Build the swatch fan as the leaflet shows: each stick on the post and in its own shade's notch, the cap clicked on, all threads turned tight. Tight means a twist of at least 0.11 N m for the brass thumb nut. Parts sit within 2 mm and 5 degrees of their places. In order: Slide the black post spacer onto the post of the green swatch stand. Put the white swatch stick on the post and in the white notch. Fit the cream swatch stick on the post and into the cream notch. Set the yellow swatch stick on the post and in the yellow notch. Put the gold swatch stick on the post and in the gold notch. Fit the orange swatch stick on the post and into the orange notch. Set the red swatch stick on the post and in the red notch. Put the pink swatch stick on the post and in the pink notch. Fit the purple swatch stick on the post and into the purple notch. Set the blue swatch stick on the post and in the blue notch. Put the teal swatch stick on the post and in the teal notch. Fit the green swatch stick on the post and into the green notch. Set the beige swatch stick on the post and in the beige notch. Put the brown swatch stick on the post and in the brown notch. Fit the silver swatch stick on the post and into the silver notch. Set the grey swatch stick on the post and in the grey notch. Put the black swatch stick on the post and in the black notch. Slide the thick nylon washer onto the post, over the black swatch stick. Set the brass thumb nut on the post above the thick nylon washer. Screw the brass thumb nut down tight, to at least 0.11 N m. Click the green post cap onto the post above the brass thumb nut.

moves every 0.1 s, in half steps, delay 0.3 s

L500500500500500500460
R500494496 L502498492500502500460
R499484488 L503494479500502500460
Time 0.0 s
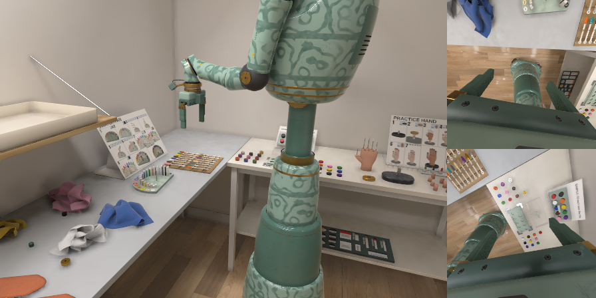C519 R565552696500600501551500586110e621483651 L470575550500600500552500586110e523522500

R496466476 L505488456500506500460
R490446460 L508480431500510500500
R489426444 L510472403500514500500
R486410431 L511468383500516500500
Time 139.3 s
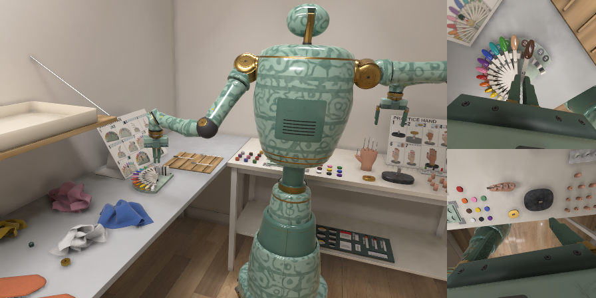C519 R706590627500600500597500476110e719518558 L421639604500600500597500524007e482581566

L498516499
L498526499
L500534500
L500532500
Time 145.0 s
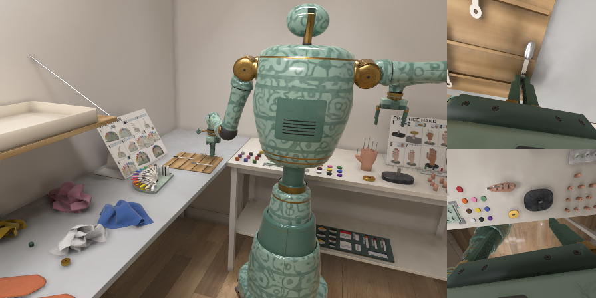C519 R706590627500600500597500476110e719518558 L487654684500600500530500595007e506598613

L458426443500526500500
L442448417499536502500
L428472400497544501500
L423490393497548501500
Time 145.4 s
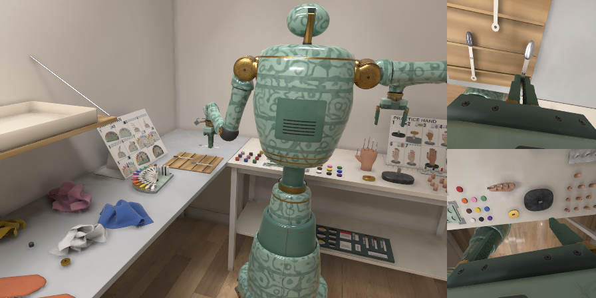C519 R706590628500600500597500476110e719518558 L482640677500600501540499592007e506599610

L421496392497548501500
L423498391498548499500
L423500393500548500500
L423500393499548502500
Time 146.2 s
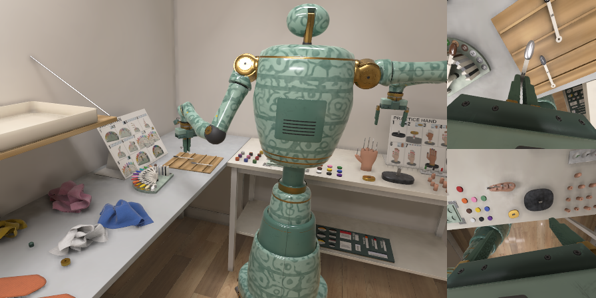C519 R706590627500600500597500476110e719518558 L450636633500600500588500547007e491590574

L426502399499546502500e488472459
L438504415499538502500e489478473
L451506435499530502500e491482482
L470508459497520501500e494490493
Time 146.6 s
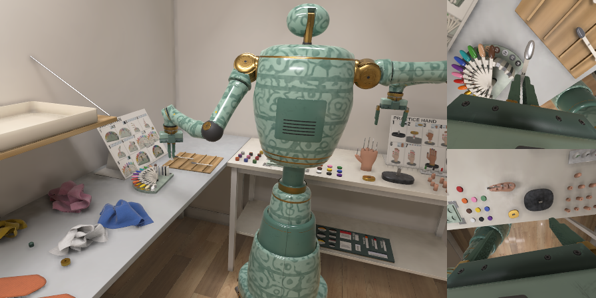C519 R706590627500600500597500476110e719518558 L434636611500600500599500515007e488583563

L485508480
L496506494499504502500
hold
L502500501500500500500
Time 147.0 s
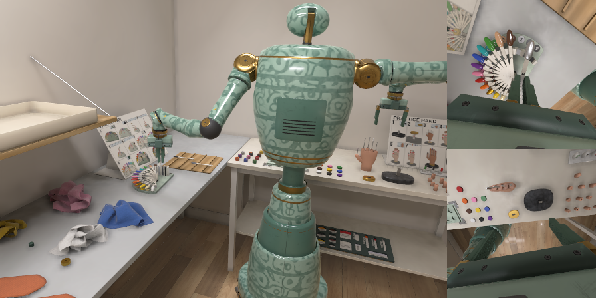C519 R706590627500600500597500476110e719518558 L427638601500600500600500500007e487581561

hold
hold
hold
hold
L491502509
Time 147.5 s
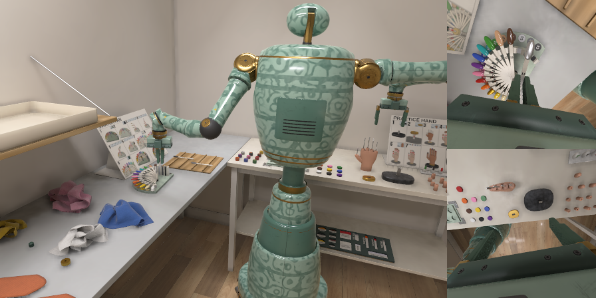C519 R706590627500600500597500476110e719518558 L427638601500600500600500499007e487581561

L483502516
L480504519500498500500
L483506518
L488508512
L496510503
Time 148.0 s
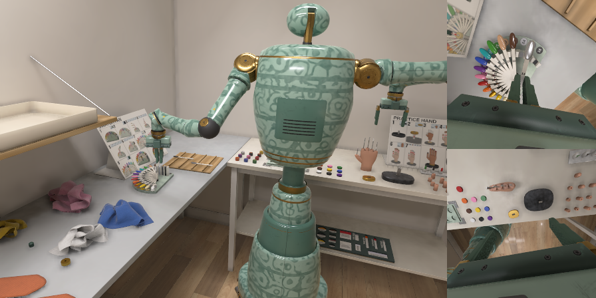C519 R706590627500600500597500476110e719518558 L424639603500600500600500500007e484581564

L500512500
L500516500
L498524499
L498530499
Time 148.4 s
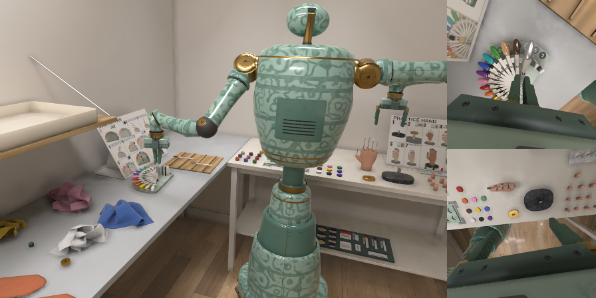C519 R706590627500600500597500476110e719518558 L423641605500600500600500500007e483581566

L500530500
L500522500500500500514
hold
hold
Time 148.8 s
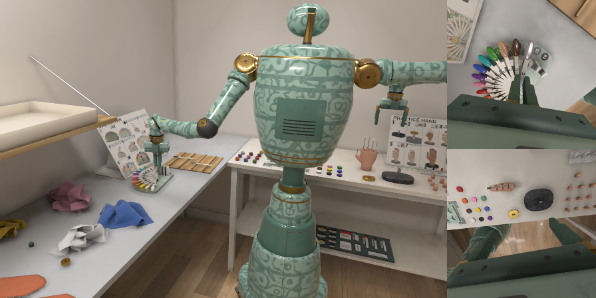C519 R706590627500600500597500476110e719518558 L423647605500600500600500500007e483583568

hold
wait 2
L500488500
L502476501500498500500
L512460508500492500500e504500491
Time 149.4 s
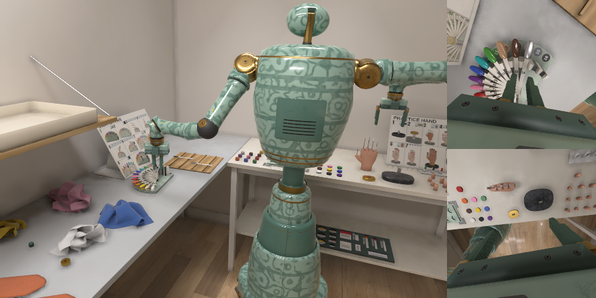C519 R706590627500600500597500476110e719518558 L423648605500600500600500500021e484583568

L525450518500484500500e509502491
L548456538500468500500e518510495
L572468558501452498500e527518504
L587484572501442498500e533528514
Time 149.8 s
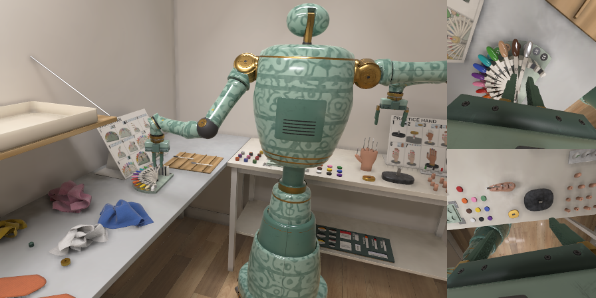C519 R706590627500600500597500476110e719518558 L424642606500600500600500504021e484583566

L594494578501436498500e536532522
L597500579501434498500e540534532
L597502579501434498500e543534540
L599508580501434498500e548538547
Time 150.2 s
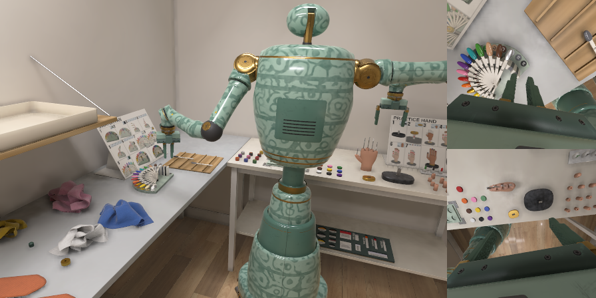C519 R706590627500600500597500476110e719518558 L439636618499600500593501538021e491588568

L596514578503434499500e554538554
L591526574503436499500
L583538568502442496500
L560552551501458498500
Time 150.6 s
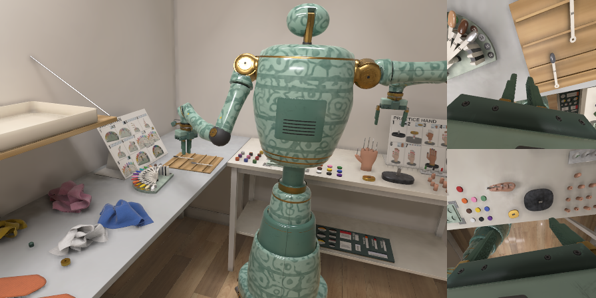C519 R706590627500600500597500476110e719518558 L460637635499600499565501576021e501596578

L536560531501474498500
L517552515501488498500
L505534504502496501500
L498516499
